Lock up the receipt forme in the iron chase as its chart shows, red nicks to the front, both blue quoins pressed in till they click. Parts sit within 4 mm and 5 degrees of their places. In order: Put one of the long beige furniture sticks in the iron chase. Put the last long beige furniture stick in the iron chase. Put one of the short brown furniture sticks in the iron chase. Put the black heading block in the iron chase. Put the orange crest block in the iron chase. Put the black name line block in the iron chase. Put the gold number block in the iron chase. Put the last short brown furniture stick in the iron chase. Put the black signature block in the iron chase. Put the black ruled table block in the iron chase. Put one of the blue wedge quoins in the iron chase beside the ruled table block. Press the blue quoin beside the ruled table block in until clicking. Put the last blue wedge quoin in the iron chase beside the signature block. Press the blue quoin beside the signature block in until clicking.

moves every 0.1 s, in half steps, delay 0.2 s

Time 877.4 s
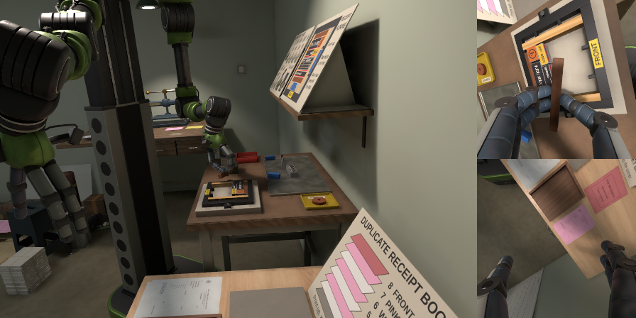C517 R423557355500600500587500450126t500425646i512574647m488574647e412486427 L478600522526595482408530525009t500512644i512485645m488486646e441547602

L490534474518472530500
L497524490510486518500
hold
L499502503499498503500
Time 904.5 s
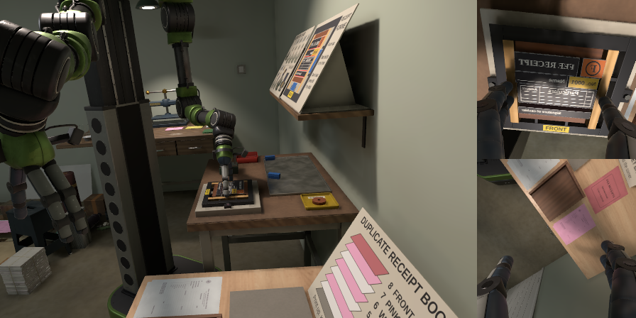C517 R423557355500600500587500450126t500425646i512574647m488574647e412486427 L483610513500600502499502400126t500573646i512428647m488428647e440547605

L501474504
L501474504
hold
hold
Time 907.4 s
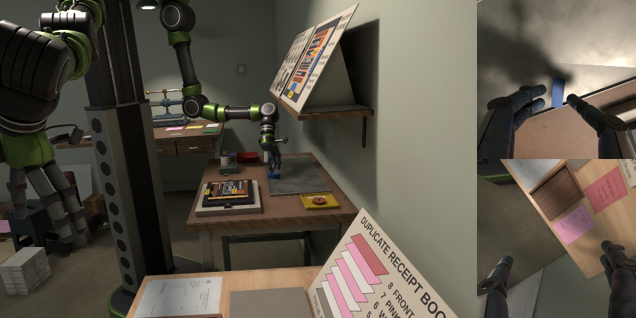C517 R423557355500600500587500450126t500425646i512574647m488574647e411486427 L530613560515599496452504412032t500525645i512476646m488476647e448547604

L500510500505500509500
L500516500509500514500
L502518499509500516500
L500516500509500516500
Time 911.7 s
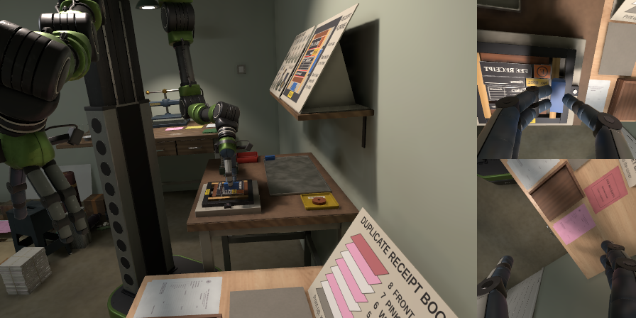C517 R423557355500600500587500450126t500425646i512574647m488574647e412486427 L486602493500600493498493400014t500517645i512485646m488486647e446546592

hold
hold
L499506503497502499500
L497514503
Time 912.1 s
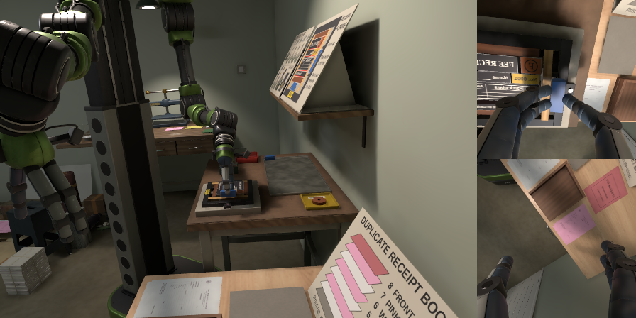C517 R423557355500600500587500450126t500425646i512574647m488574647e412486427 L484605492500600493499493400014t500517645i512485646m488486647e447546591

L497518505497502499500
L497514505
L499508509
L500502513
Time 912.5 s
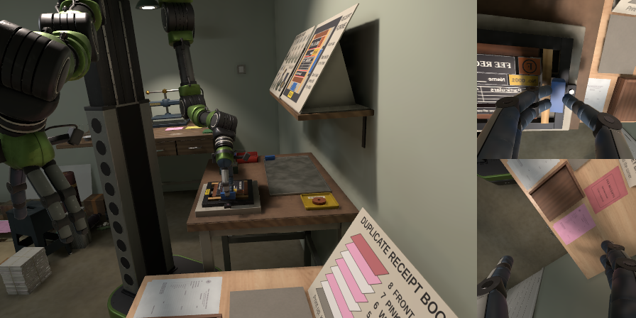C517 R423557355500600500587500450126t500425646i512574647m488574647e412486427 L484608492500600491498491400014t500517645i512485646m488486647e446546592

L500500515508500498500
L498500513517500495500
L496498508519500486500
L493500504517498480500
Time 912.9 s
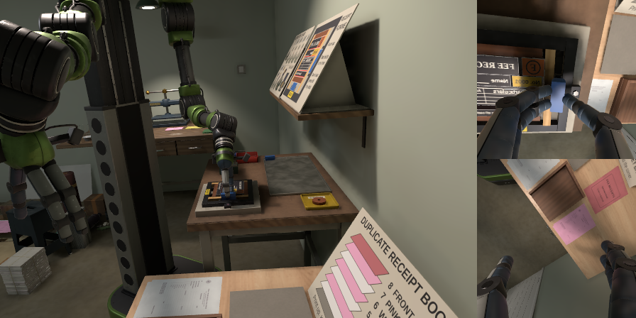C517 R423557355500600500587500450126t500425646i512574647m488574647e412486427 L484609494502600495498495400014t500517645i512485646m488486647e446546592

L490500503509498482500
L490500503506500492500
L493500504503500501500
L499500504500500508500
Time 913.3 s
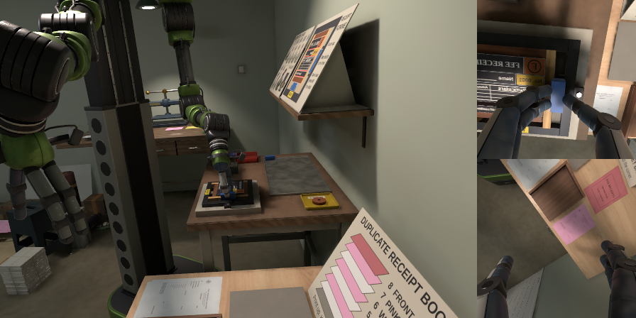C517 R423557354500600500587500450126t500425646i512574647m488574647e412486427 L483609494511599503498503400014t500517645i512485646m488486646e445546591

L501502504500500515500
L503504503499500517500
L505502503500500515500
L505502503
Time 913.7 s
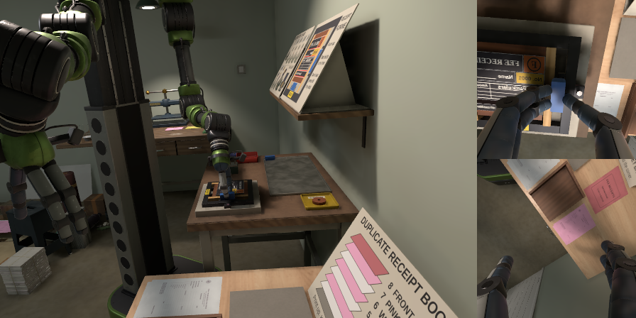C517 R423557355500600500587500450126t500425646i512574647m488574647e412486427 L483609494504600503498503400014t500517645i512485646m488486646e447545589

hold
hold
hold
L501498502t500494498i500505499m500505499
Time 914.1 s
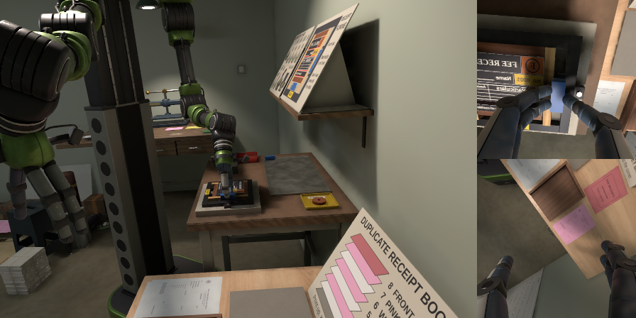C517 R423557355500600500587500450126t500425646i512574647m488574647e412486427 L483610493501600503498503400014t500517645i512486646m488486646e448545588

Lt500499500i500501500m500501500
Lt500502500i500499500m500499500
Lt500503500i500497500m500497500
hold
hold
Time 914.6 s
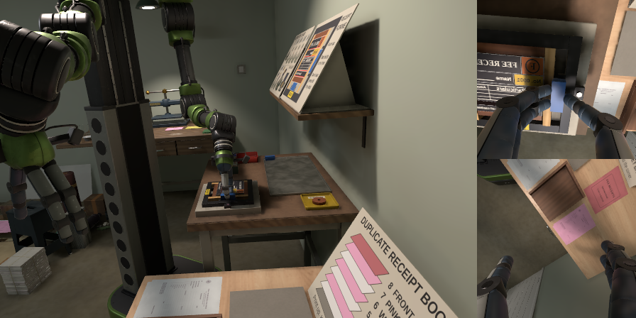C517 R423557355500600500587500450126t500425646i512574647m488574647e412486427 L484610493500600503498503400018t500520645i512484647m488484647e448545588

Li500498500m500497500
hold
Li500498500
L499498503
L499494503
L499490503
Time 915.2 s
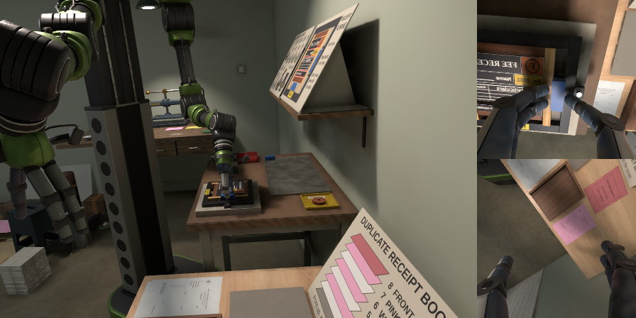C517 R423557355500600500587500450126t500425646i512574647m488574647e412486427 L484610493501600503498503400023t500521645i512481647m488481647e448545588

L499484503
L499482503
L500484492498500501500
L500490475494498502500
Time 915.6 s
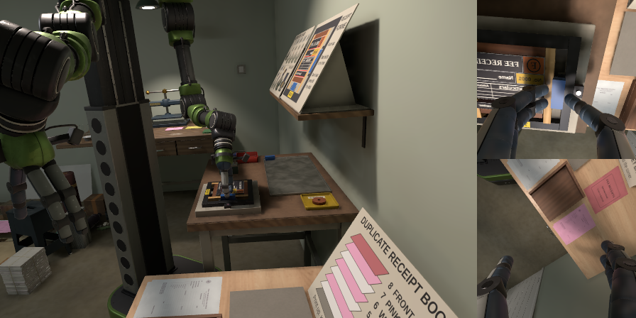C517 R423557355500600500587500450126t500425646i512574647m488574647e412486427 L484607493501600503498503400023t500521645i512480647m488481647e448545588

L502500468
L502510479494498502500
L500514492
L499516503
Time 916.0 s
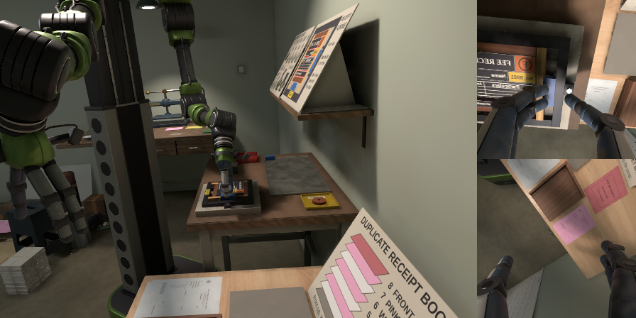C517 R423557355500600500587500450126t500425646i512574647m488574647e412486427 L484607489500600501499501400023t500521645i512480647m488481647e449544585

L499518504
L499522504m500499500
L499524504
L501522502
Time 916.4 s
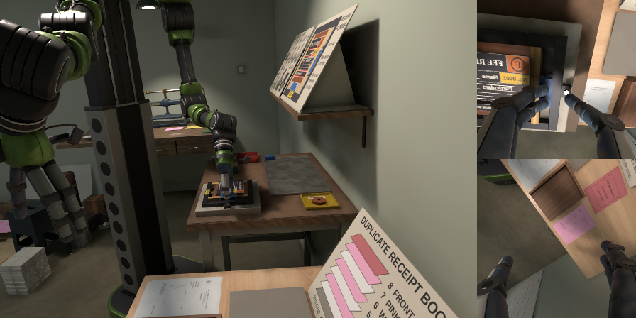C517 R423557355500600500587500450126t500425646i512574647m488574647e412486427 L484609488499600500499500400023t500521645i512480646m488481646e449544585

L499524504500500500500
hold
L501516504
L501504504i500500502
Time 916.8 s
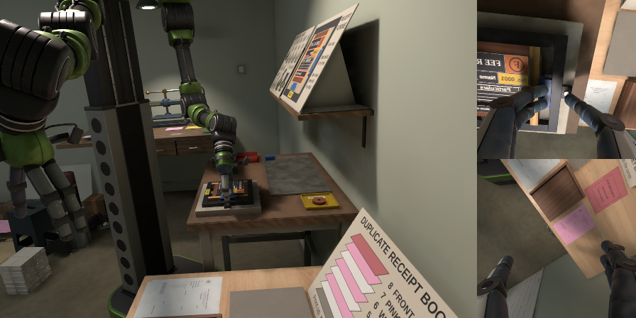C517 R423557355500600500587500450126t500425646i512574647m488574647e412485427 L484610488500600500499500400024t500521645i512480645m488480645e449544584

L501488504m500499502
L499472504i500500502
L499466504
Li500501500m500501500
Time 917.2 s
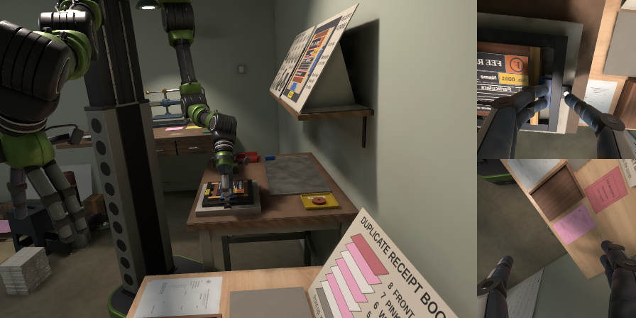C517 R423557355500600500587500450126t500425646i512574647m488574647e412486427 L484608488499600501499501400024t500521645i512480647m488479647e449544585

Lm500501499
Li500500499
hold
hold
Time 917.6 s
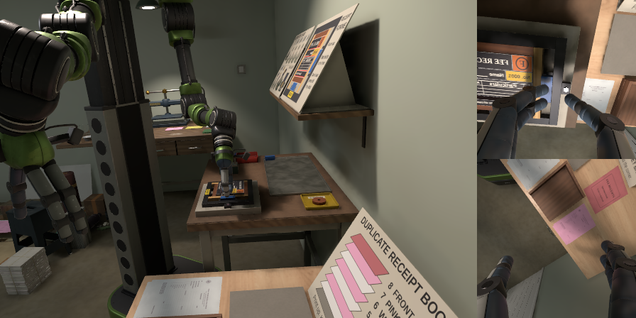C517 R423557355500600500587500450126t500425646i512574647m488574647e412486427 L484605489500600500499500400023t500521645i512480647m488480647e449544585

L506490519t500504500i500496500m500496500
L513482540501500497500
L523476568501498497500
L531476591501498497500
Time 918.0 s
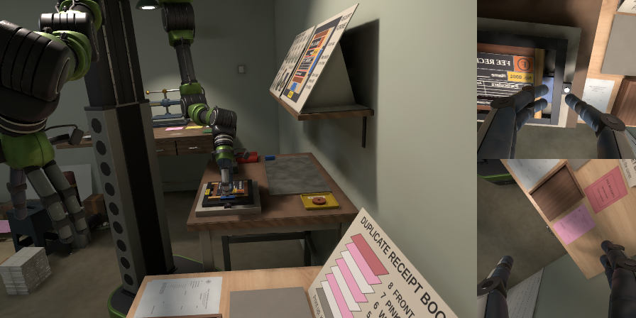C517 R423557354500600500587500450126t500425646i512574647m488574647e412486427 L485604491500600500499500400028t500523645i512478647m488478646e448545587

L538480608501498497500
L542484619503498497500
L543490623503498497500
L543494625503498495500
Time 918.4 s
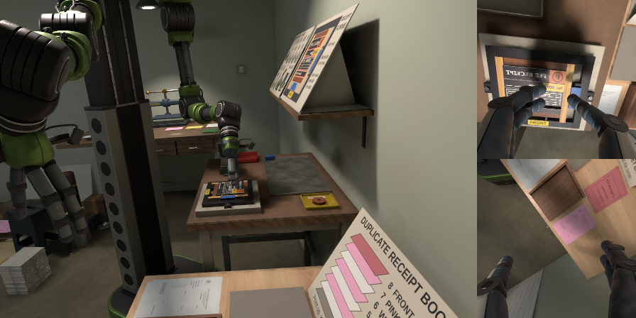C517 R423557355500600500587500450126t500425646i512574647m488574647e412486427 L491600509502600501500501400031t500525645i512476647m488476647e444547599

L544498627503498495500
L544498627503498495500
L544498627503498495500
L544500627503498495500
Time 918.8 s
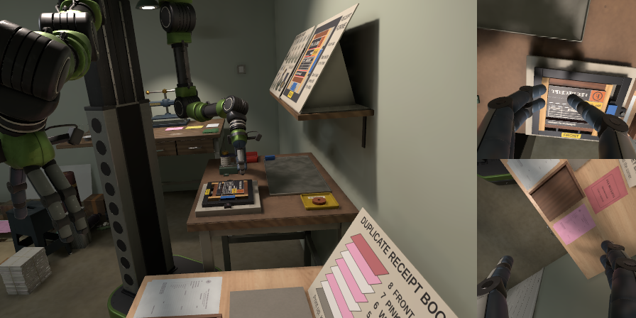C517 R423557355500600500587500450126t500425646i512574647m488574647e412486427 L499600531504600502502502400031t500525645i512476647m488476647e436547610

L544500627503498495500
L544502627503498497500
L544502627503498497500
L544502627505496494500
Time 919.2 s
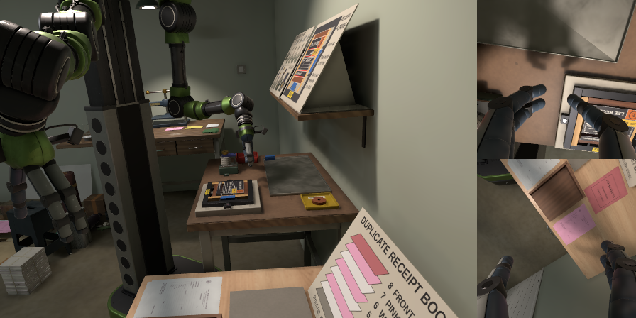C517 R423557355500600500587500450126t500425646i512574647m488574647e412486427 L507600553506600502503502400031t500525645i512476647m488476647e428546613

L542502627
L542504627503496495500
L542506627503498495500
L542508627503498495500
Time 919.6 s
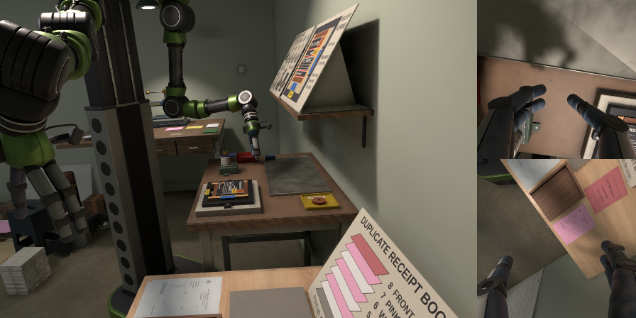C517 R423557355500600500587500450126t500425646i512574647m488574647e412486427 L515600575509600503505503400031t500525645i512476647m488476647e425546610

L543508629503498495500
L543510629503496495500
L545514629
L541520625503498497500
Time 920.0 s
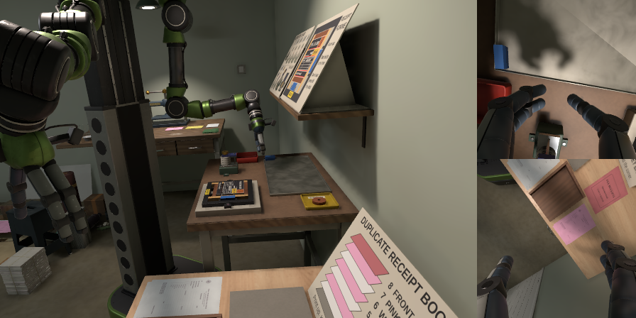C517 R423557355500600500587500450126t500425646i512574647m488574647e412485427 L522601598512599504507503400031t500525645i512476647m488476647e429547605

L539530618503498497500
L534542607
L526550582
L515550556502498499500
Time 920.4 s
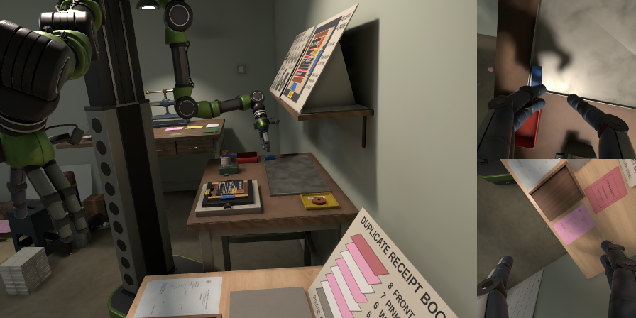C517 R423557355500600500587500450126t500425646i512574647m488574647e412485427 L529606618514599504508503400031t500525645i512476647m488476647e438547606

L506534532
hold
hold
hold
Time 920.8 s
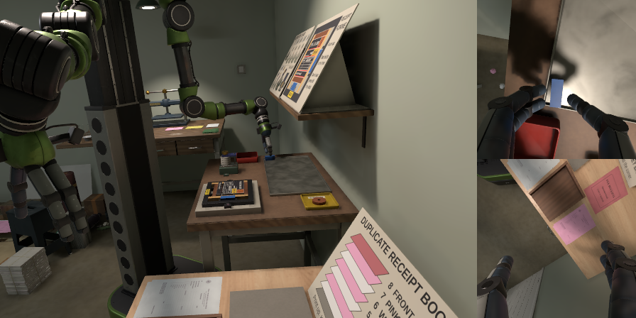C517 R423557355500600500587500450126t500425646i512574647m488574647e412485427 L531613626514599505509504400031t500525645i512476647m488476647e443547608

hold
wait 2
L501502502
hold
hold
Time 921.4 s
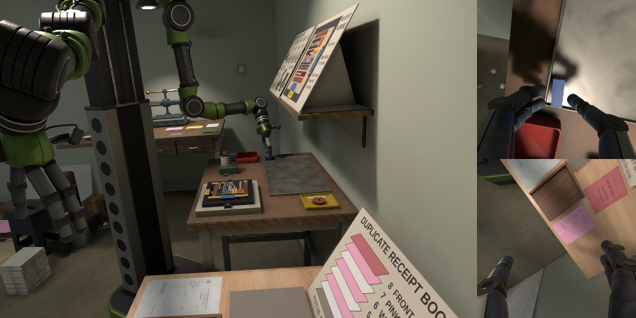C517 R423557355500600500587500450126t500425646i512574647m488574647e412485427 L531613626514599506509504400031t500525645i512476647m488476647e443547608

hold
L501504502499500504500
L503510501499500511500
L504516501498500515500
L505518503498498520500
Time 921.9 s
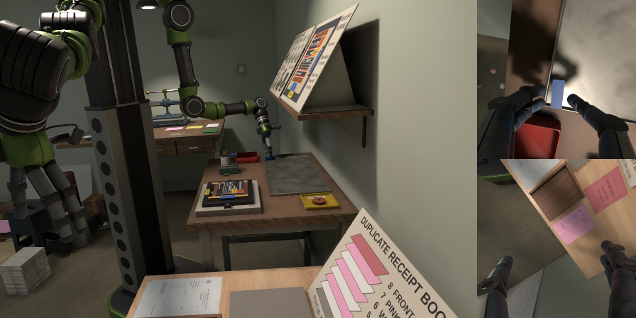C517 R423557355500600500587500450126t500425646i512574647m488574647e412485427 L531614626512599505509504400031t500525645i512476647m488476647e444547609

L503518503497498518500
L503512503498500513500
hold
L499502503499500504500
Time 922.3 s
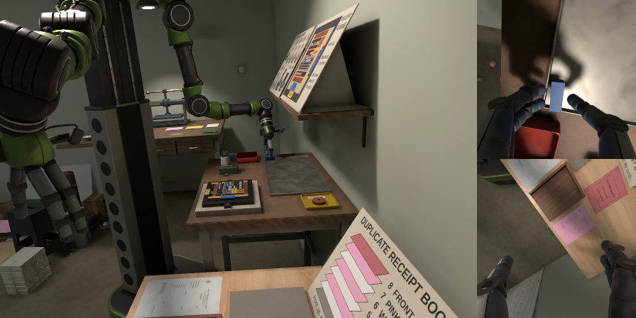C517 R423557355500600500587500450126t500425646i512574647m488574647e412485427 L532617625502600504509504400031t500525645i512476647m488476647e450546611

hold
hold
hold
Lt500497500i500505500m500504500
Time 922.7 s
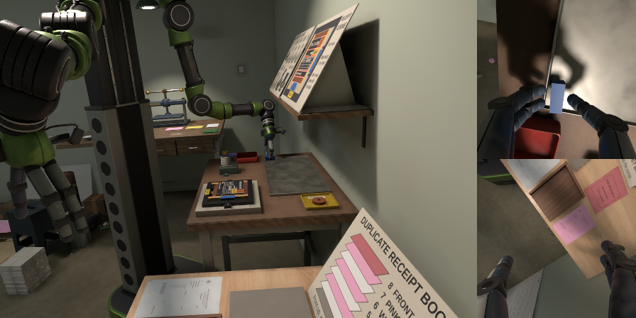C517 R423557355500600500587500450126t500425646i512574647m488574647e412486427 L532617626499600504509504400031t500525645i512476647m488476647e451546611

Lt500496500m500505500
Li500505500
Lt500496500i500506500m500505500
Lt500496500i500505500m500505500
Lt500496500i500506500m500505500
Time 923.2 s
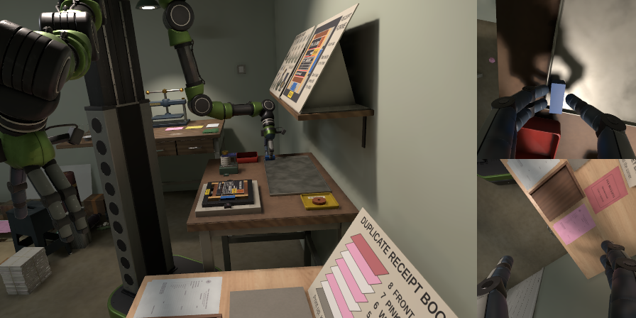C517 R423557355500600500587500450126t500425646i512574647m488574647e412486427 L532617626499600504509504400023t500521645i512481647m488481647e452546611

Lt500496500i500506500m500505500
Lt500501500i500501499m500501500
Lt500496498i500504498m500503498
Lt500490496i500508496m500507497
